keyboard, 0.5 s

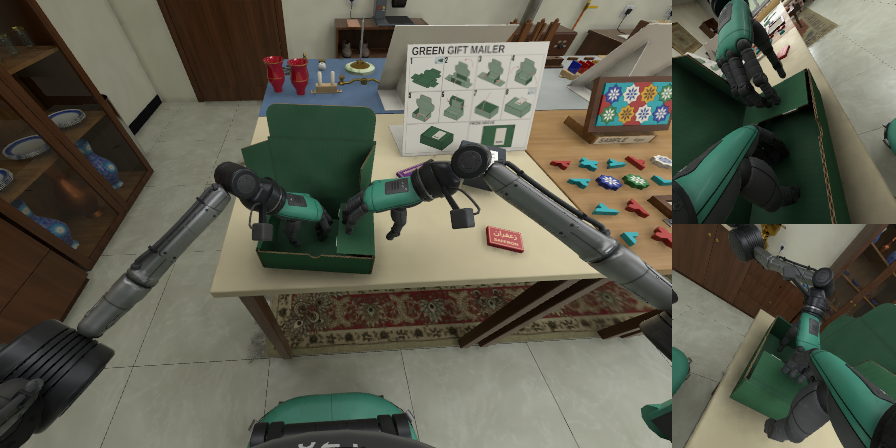R 75 406 315, -14 99 1, -98 -14 14, 70, tips 15 6 124, 21 90 126, 4 92 125, -12 89 121, -28 90 109. L -58 465 339, -1 100 1, -94 0 -34, 41, tips 15 -18 125, 21 -74 125, 4 -75 125, -12 -76 122, -27 -78 109. Base. Head -3 43. Camera 1283, 1 77 64, 100 -1 0

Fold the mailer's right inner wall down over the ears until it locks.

R> a5 f19 w2 k1 q2 l11 x11 thumb 0 5 0 index 0 -5 -1 middle 0 -7 0 ring 0 -7 0 little 0 -6 0 L> thumb 0 -2 -1 index 0 -2 0 middle 0 -1 0
